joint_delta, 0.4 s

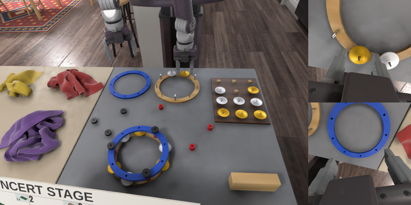R joints 9 27 35 119 -12 -2 -22, 314 -227 150, 0 1 -100, 43 -90 -1, 94. L joints -37 48 44 99 1 -12 36, 267 37 32, 0 0 -100, 1 -100 0, 49. Torso joints 798. Base. Camera 1015 57 592, -68 -17 -71, -14 98 -10

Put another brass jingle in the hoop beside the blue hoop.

R499501499500500501501500 L573419497571498514429500 B500500500
